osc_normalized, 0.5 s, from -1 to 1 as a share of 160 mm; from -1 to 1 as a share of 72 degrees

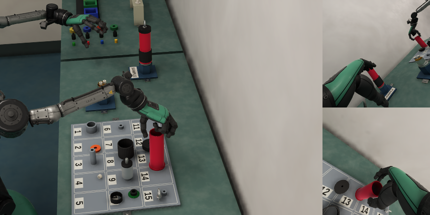R 542 -486 133, -1 0 -100, 91 -41 -1, 57, tips 15 10 124, 24 82 125, 7 83 125, -10 40 65, -21 39 60. L 620 165 154, 39 -60 -70, -39 59 -71, 96, tips 15 12 123, 21 -106 124, 4 -106 125, -12 -107 122, -28 -104 102. Base. Camera -124 -1665 1184, 41 71 -58, 86 -50 0

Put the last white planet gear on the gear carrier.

[0.000, -0.001, 0.212, 0.000, 0.000, 0.000, -0.20, 0.000, 0.000, 0.000, 0.000, 0.000, 0.000, 0.000, 0.000, 0.000, 0.000, 0.000, 0.000, 0.000, 0.000, 0.000, 0.000, 0.000, 0.000, 0.000, 0.000, 0.000, -1.00, 0.000, 0.000, 0.000, 0.000, 0.000, 0.000, 0.000, 0.000, 0.000, 0.000, 0.000, 0.000, 0.000, 0.000, 0.000, 0.000, 0.000, 0.000]
